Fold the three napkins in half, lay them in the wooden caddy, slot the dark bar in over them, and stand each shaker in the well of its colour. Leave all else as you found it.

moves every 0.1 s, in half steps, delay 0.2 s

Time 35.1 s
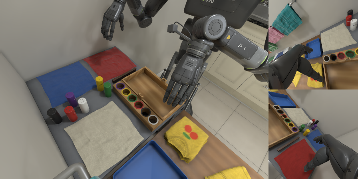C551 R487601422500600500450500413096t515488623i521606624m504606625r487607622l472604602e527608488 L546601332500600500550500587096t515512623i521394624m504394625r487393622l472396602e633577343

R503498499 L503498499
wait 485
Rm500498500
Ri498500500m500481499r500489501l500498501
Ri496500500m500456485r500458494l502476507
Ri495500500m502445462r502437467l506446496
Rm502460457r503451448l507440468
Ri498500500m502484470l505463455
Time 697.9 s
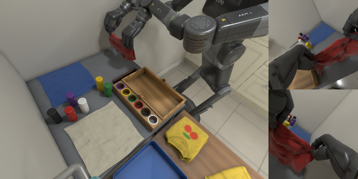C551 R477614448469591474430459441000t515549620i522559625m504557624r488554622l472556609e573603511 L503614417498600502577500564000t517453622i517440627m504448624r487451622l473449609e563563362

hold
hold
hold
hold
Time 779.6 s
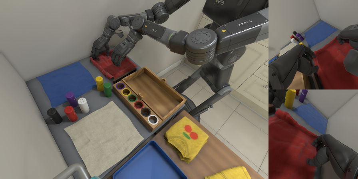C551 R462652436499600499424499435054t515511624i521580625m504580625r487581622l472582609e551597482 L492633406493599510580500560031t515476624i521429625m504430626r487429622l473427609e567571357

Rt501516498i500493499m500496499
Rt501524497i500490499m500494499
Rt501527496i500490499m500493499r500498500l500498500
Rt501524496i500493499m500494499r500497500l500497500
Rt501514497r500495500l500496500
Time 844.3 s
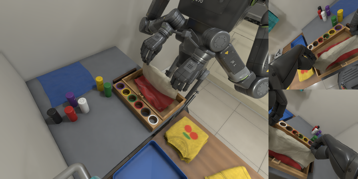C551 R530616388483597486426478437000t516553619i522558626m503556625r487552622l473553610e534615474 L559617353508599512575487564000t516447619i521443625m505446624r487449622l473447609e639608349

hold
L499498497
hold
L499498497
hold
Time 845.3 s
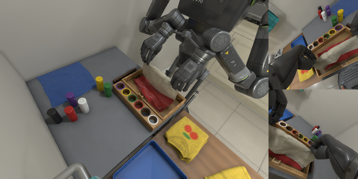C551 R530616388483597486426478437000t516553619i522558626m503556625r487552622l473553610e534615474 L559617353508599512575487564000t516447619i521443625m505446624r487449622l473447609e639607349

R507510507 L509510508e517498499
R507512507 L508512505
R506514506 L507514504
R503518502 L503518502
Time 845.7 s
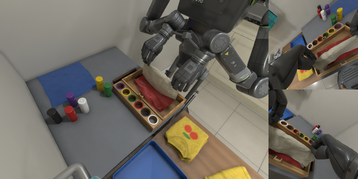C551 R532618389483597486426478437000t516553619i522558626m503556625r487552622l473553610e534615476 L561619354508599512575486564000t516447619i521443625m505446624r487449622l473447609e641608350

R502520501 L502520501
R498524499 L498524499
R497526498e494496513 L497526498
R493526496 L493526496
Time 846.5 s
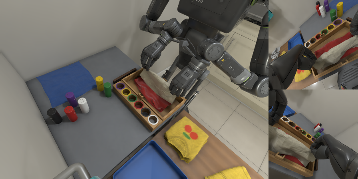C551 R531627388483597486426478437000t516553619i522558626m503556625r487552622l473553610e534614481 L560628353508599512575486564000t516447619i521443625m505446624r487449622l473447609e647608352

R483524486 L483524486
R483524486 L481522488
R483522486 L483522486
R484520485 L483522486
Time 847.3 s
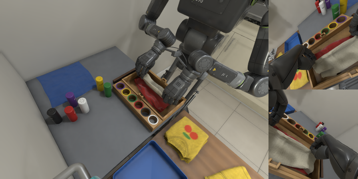C551 R525637382483597485426477437000t516553619i522558626m503556625r487552622l473553610e533614481 L554638348508599512575487564000t516447619i521443625m505446624r487449622l473447609e645609352

R484516488e490498494 L483516489
R484516488e488498492 L486516489
R486514489 L485514490499500502500
R489512488 L488512490
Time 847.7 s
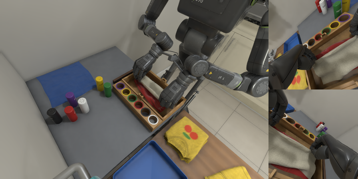C551 R522641380482597484426476437000t516553619i522558626m503556625r487552622l473553610e532614480 L550641345507599510576488565000t516447619i521443625m505446624r487449622l473447609e643609353

R488510490 L488510490499500502500
R489508491 L489510491
R490508494 L490508494499500502500
R493506493 L490506494
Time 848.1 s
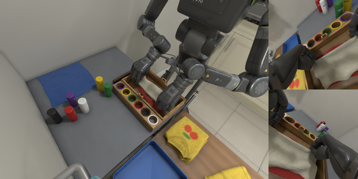C551 R519643378482597484426476437000t516553619i522558626m503556625r487552622l473553610e531613478 L548644343506599510576489565000t516447619i521443625m505446624r487449622l473447609e641609353

R494506494 L492504495
R495502497
R498500499
hold
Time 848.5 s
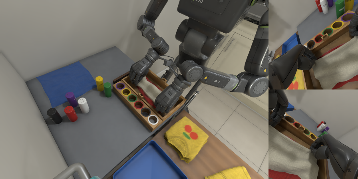C551 R518645376482597484426476437000t516553619i522558626m503556625r487552622l473553610e530613477 L546646342505599509576490565000t516447619i521443625m505446624r487449622l473447609e640609353

hold
L500500500
R500498500499500502500 L500500500499500502500
R497500498496500507500 L497500498494500506500
R493500496491500511500 L495498497490500512500
R492500495486500515500 L493498496488500516500
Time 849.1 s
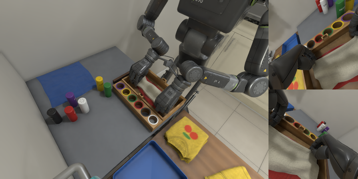C551 R518645376482597484426476437000t516553619i522558626m503556625r487552622l473553610e530613477 L546646342505599509576490565000t516447619i521443625m505446624r487449622l473447609e640609353

R492500495484500518500 L493498496486500517500
R493502493486500517500 L493500493485500516500
R493502493489500514500 L494502494487500513500
R494502494492500509500 L496502495492500509500
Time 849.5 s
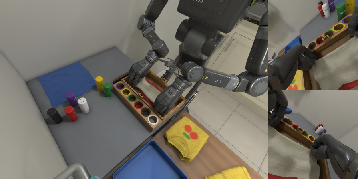C551 R516645375473593476429464440000t516553619i522558626m503556625r487552622l473553610e532614479 L544646341495600501576503565000t516447619i521443625m505446624r487449622l473447609e644610355

R495502497 L495502497496500507500m500505498
R497502498499500502500 Li498519492
Lt503483490
hold
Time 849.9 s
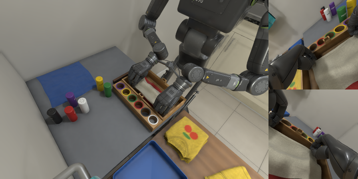C551 R515645373466589471432455442000t516553619i522558626m503556625r487552622l473553610e533614480 L544646340488599495575513564000t516447619i521443625m504448623r487449622l473447609e646611357

L499500497
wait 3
R498500499
hold
hold
R498500499
hold
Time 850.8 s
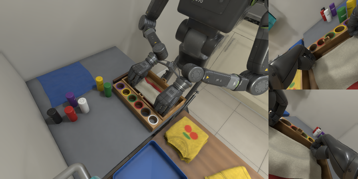C551 R514646373466589471432455442000t516553619i522558626m503556625r487552622l473553610e533614480 L543646340487599494575513564000t515447619i518442626m504449623r487449622l473447609e647611357

hold
R500500500t502515492i498483493m501493497 L499500497501500498500t504485492i502519492m500503498
R502498501t501503498i498490496m501497498r500503500l500503500 L501500498t502497499i502513496m500499500r500497500l499497500
R503498502t499486504i499499499m501503500r500508500l500505500 L503498502t501514504i501502499m500493502r500492500l500495500
R503498502t499483505i499500500r500507500l500507500 L505498503t500517505i501500500r500493500l500495500
R504496505t499478504i500506500m500509501r500508500l500507500 L504496505t500523505i501494500m500489503r500492500l499490500
R504494505t500490502i500503500m500503501r500503500 L503494502t500510502i501497500m500492502r500497500l500496500
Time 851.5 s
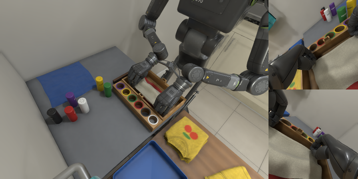C551 R515646374466589471432455442000t516550620i521557625m504556624r487555622l473556610e533614480 L544646340488599494576513564000t515450620i520443626m504448623r487446622l473444609e647611357

R502492504t500492500i500507500m500506500r500506500l500507500e494496501 L503492502t500508500i500493500m500488501r500493500l500493500
R500490500t500498500i500503500m500502500r500503500l500504500e493496500 L502490501t500500499i500499500m500492501r500498500l500498500
R498486499t500496500i500505500m500504500r500505500l500505500e494498498 L500486500t500504500i500495500m500489500r500495500l500495500
R500484500 L498482499m500490501
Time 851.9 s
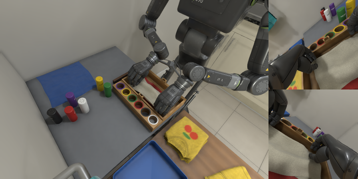C551 R516645374466589471432455442015t515531624i521562625m504562625r487562622l473564610e533614481 L545645341488599494575513564015t515469624i521439625m504439625r487438622l473436610e648611357

R498476499i500502500r500502500 L497474498501500498500
R498466496502500497500 L497468498502500497500m500499500
R498460496 L497460498502500497500m500505500
R497456498503500495500 L497456498503500495500m500506500e481490478
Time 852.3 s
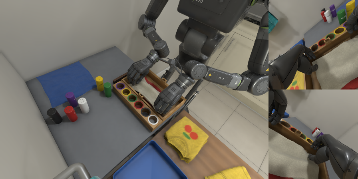C551 R515642374466589471432455442023t515528624i521566625m504566625r487567622l472568610e532614481 L545642341488599495576512564026t515472624i521434625m504427626r487433622l473432610e647610356

R498456499 L497454501505500496500
R498460499502500497500 L498458499505500496500
R500476500 L500472500
hold
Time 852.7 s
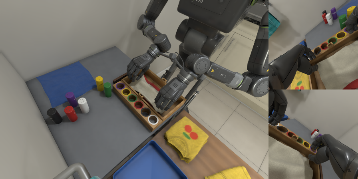C551 R515633374468591473431458441023t515527624i521566625m504566625r487567622l472569610e530613478 L544633341491600497576509565024t515473624i521434625m504433626r487433622l473432610e644609352

hold
hold
R492486497501500498500t500499500m500501500l500501500 L493492496t500501500l500499500
R485472493503498499500t500498500i500501500m500502500r500501500l500502500e478494486 L487484491i500499500m500499500r500499500l500498500
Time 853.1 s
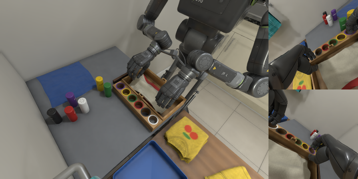C551 R515630374469591473431459441023t515527624i521566625m504566625r487567622l472569610e530613477 L545630341492600498576507565024t515473624i521434625m504433626r487433622l473432610e642608351

R479460489 L481476485498498499500t500501500
R476456489501498498500t500498500i500502500m500502500r500502500l500502500 L477474483499496497500t500502500i500498500m500498500r500498500l500498500
R471448486502496497500i500502500r500502500 L475470479i500498500
R466442486504496498500t500497500i500503500m500502500r500503500l500502500 L472466480501496498500t500502500i500498500m500498500r500498500l500498500
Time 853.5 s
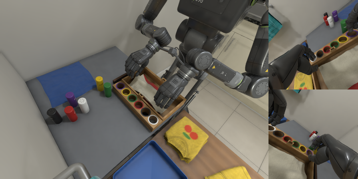C551 R512625372470592474431460440026t515526624i521567625m504568625r487568622l472570610e527612475 L542627338492600498575507565026t515474624i521433625m504432626r487432622l473430609e639608350

R462436481504494498500 L467462477t500502500i500498500r500498500l500498500
R458432480504494498500t500497500i500503500m500503500r500503500l500503500e457474460 L466460476500496500500t500502500i500498500m500498500r500498500l500498500
R455428478504494498500e451470457 L461458475498494499500t500502500i500498500m500498500r500498500l500498500
R450426478504494498500t501497500i500502500m500503500r500502500l500503500e451464454 L458456473499494497500t500502500i500498500m500498500r500498500l500498500
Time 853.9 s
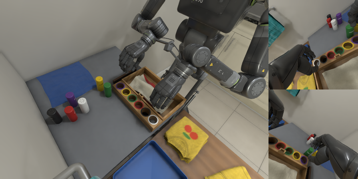C551 R505613369472593475432463436032t515523624i521570625m504570625r487571622l472572610e521610469 L536620334493600498574506567031t515476624i521430625m504430626r487430622l473428609e631606348

R447426475505494496500i500502500r500502500 L455454474499494497500t500503500i500497500m500497500r500497500l500497500
R442424475508494495500t500497500i500503500m500502500r500503500l500503500 L453452473498494499500i500498500
R440420471508492495500m500502500 L449452477498494499500t500503500i500497500m500497500r500497500l500497500
R437420472508492495500t500497500i500503500m500503500r500502500l500503500 L443452478498494499500e431460485
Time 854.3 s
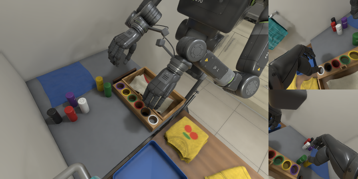C551 R495599364476594477434467432038t515520624i521573625m504573625r487574622l472576610e512603460 L527612329495600497571505570036t515479624i521427625m504427626r487427622l473425610e619602345

R435422472509492494500r500502500 L439452485499494497500t501503500i500497500m500497500r500497500l500497500e433446474
R433426471510492495500t500497500i500502500m500502500r500502500l500502500 L437454488499492497500e438434467
R434428470510492495500m500502500r500502500l500502500 L437454491498492499500t500503500i500498500m500498500r500498500l499498500e441426467
R434430470510490495500t500498500i500502500r500502500 L437456491498492499500i500498500r500498500e439430480
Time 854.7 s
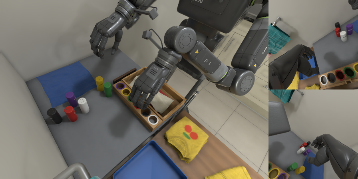C551 R482584358481597482437474427044t515517624i521576625m504576625r487577622l472579610e502592449 L515603324497600497568504573042t515482624i521424625m504424626r487424622l473421610e606594341

R438434470510490495500 L439456494498492499500t500502500m500498500l500498500e436442500
R441438470510492495500m500501500l500501500 L440458497500492500500t500502500
R446446470508492495500 L443462504499494497500i500499500
R447450471508492495500 L445462505499494497500
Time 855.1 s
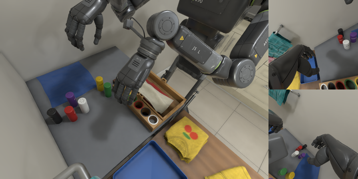C551 R469571352486598489441483421047t515515624i521578625m504578625r487579622l472580610e495578440 L502595322499600496564504577047t515484624i521422625m504422626r487421622l473419610e593580337

R452454472507492497500 L448464507498494499500
R455458474507492497500t500499500i500501500r500501500 L450468511498494499500r500499500e451444521
R461464475507494497500 L455472511498494499500e457438515
R465468477506494499500 L459474512500494500500e461438513
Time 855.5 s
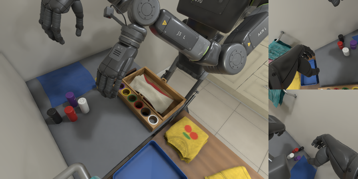C551 R458562346490599495445490417048t515515624i521579625m504579625r487579622l472581610e492564431 L491588323501600496561503580049t515485624i521421625m504421626r487421622l473419610e581570342

R470472481506494499500 L464476512500494500500e466442516
R476476482506494499500 L468478513500494500500e468446520
R479478484 L472480511e469452523
R483484486503496499500 L479486508500496500500e477462521
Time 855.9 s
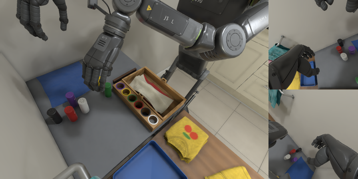C551 R451556342492600499449495414049t515515624i521579625m504579625r487580622l472581610e493552425 L482583326502600496557502582049t515485624i521421625m504421626r487421622l473419610e573559345

R490490494 L488490504
hold
hold
R504496500
